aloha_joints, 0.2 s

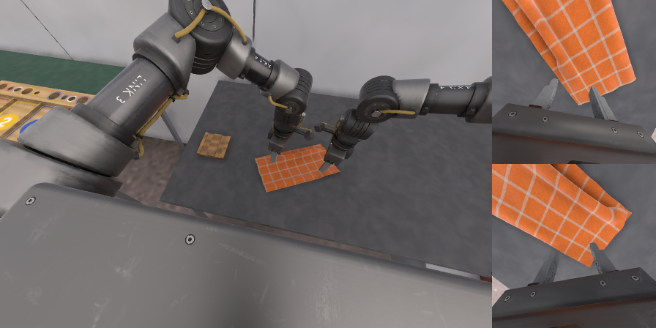R joints 97 29 -116 108 -67 -1 94, 492 -217 861, 1 0 -100, 96 -30 1, 60. L joints 102 -10 -124 85 -55 15 79, 495 -31 861, -1 -1 -100, -95 30 1, 60. Torso joints 723. Base. Head 12 60. Camera 115 14 1402, 49 10 -87, 21 -98 0
[1.773, -0.175, -2.163, 1.480, -0.953, 0.259, 1.371, 0.54, 1.695, 0.506, -2.018, 1.880, -1.165, -0.021, 1.647, 0.54, 0.723, 0.000, 0.000, 0.000, 0.210, 1.048]

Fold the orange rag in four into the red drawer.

[1.749, -0.211, -2.151, 1.393, -0.981, 0.283, 1.167, 0.58, 1.678, 0.510, -1.999, 1.933, -1.176, -0.051, 1.861, 0.58, 0.724, 0.000, 0.000, 0.000, 0.210, 1.048]
